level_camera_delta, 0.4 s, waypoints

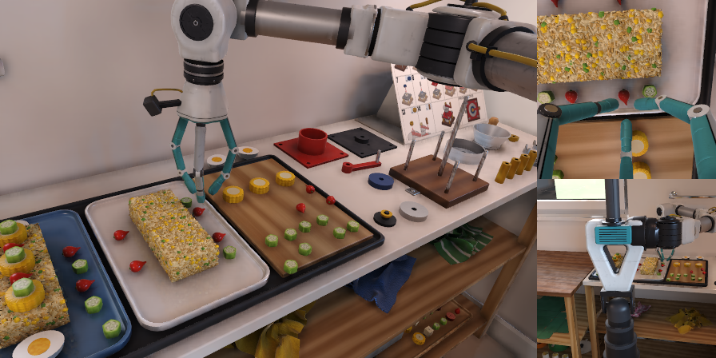R -83 398 611, -1 100 0, -2 0 100, 23, tips 0 -18 200, 16 9 199, -16 9 199. Camera 458, 4 51 86, 100 -9 0

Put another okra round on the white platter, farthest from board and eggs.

R613494431499588499501t500500500i500500500m500500500
